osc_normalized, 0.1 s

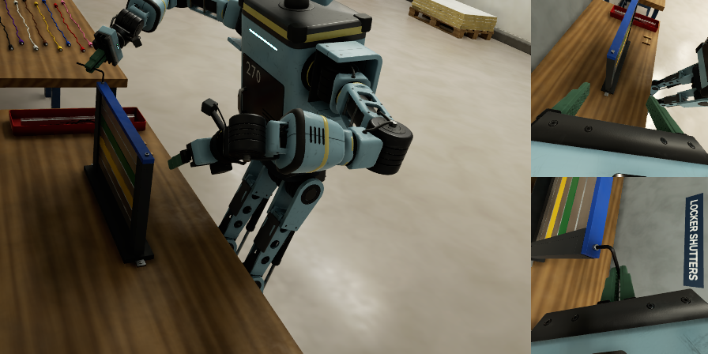R 527 -251 342, 68 55 -48, 36 32 88, 4. L 445 377 379, 10 -74 -66, -99 -12 -1, 100. Base. Camera 889 1298 946, -49 -72 -49, -87 46 20

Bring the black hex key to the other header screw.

[0.008, 0.004, 0.000, 0.000, 0.000, 0.014, 1.00, 0.000, 0.000, 0.000, 0.000, 0.000, 0.000, -0.82, 0.000, 0.000, 0.000]
